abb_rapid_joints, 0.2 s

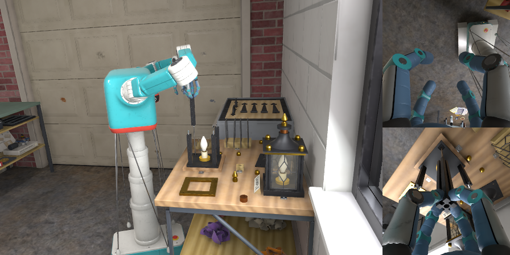R joints 93 74 -55 134 -66 102 -74, 307 -243 342, 10 -8 -99, 92 -38 12, 12, tips 0 -12 122, 12 0 122, 0 13 121, -13 0 123. L joints 54 83 -34 131 -78 101 12, 326 332 256, 0 1 -100, 64 -76 -1, 50, tips 0 31 124, 32 0 123, 0 -32 123, -32 0 123. Torso joints 524. Base. Camera 60 -1722 645, 15 94 -30, 98 -17 -6
T_ROB_R: MoveAbsJ [92.8,74.1,-54.5,133.8,-65.7,101.8,-73.9], vmax, fine, tool0;
T_ROB_R: g_MoveTo 11.8;
T_ROB_R: Set_thumb [0.0,-12.4,122.4];
T_ROB_R: Set_index [12.4,0.0,122.0];
T_ROB_R: Set_middle [0.0,12.8,121.4];
T_ROB_R: Set_ring [-12.6,0.0,122.8];
T_ROB_L: MoveAbsJ [54.1,83.0,-34.0,131.2,-77.8,101.3,12.2], vmax, fine, tool0;
T_ROB_L: g_MoveTo 49.6;
T_ROB_L: Set_thumb [0.0,31.3,123.5];
T_ROB_L: Set_index [31.5,0.0,122.7];
T_ROB_L: Set_middle [0.0,-31.6,123.4];
T_ROB_L: Set_ring [-32.0,0.0,123.3];
Set_torso [524.3];
Set_base [0.0,0.0,0.0];

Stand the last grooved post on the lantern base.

T_ROB_R: MoveAbsJ [91.2,74.0,-55.1,135.2,-67.6,100.5,-73.3], vmax, fine, tool0;
T_ROB_R: g_MoveTo 0.6;
T_ROB_R: Set_thumb [2.0,14.6,102.4];
T_ROB_R: Set_index [-22.6,3.0,90.0];
T_ROB_R: Set_middle [5.0,-20.3,95.3];
T_ROB_R: Set_ring [20.4,4.0,96.8];
T_ROB_L: g_MoveTo 49.7;
T_ROB_L: Set_thumb [0.0,32.1,122.7];
T_ROB_L: Set_index [31.8,0.0,122.4];
T_ROB_L: Set_middle [0.0,-31.7,123.4];
T_ROB_L: Set_ring [-31.8,0.0,123.4];
